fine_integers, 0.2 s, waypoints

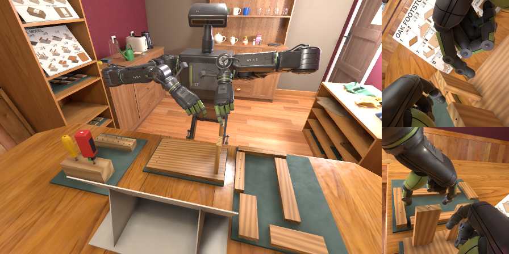R 367 24 1004, -28 32 -91, 60 80 10, 45, tips 15 6 121, 15 89 123, 6 43 74, -10 40 66, -22 39 59. L 371 134 998, 0 23 -97, -100 9 2, 46, tips 15 -5 124, 15 -88 125, 6 -44 66, -10 -42 58, -22 -40 52. Base. Camera 1055 164 1397, -81 -20 -56, -24 97 0
36680,2379,100438,-8407,-26170,-3155,4535,1473,555,12139,1496,8864,12259,616,4316,7434,-994,4035,6575,-2158,3914,5936,37111,13439,99771,-19979,21961,2574,4605,1488,-473,12443,1458,-8779,12504,620,-4377,6602,-1034,-4158,5773,-2180,-4020,5231,0,0,0

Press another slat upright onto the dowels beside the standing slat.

36748,4021,100165,-8424,-26169,-3171,4525,1387,567,12156,1478,8903,12270,614,4317,7444,-994,4015,6527,-2138,3924,5937,36559,13992,99783,-18953,23764,1810,4578,1484,-493,12438,1462,-8811,12500,620,-4330,7246,-1044,-4038,6375,-2134,-3973,5630,-15,-10,-2
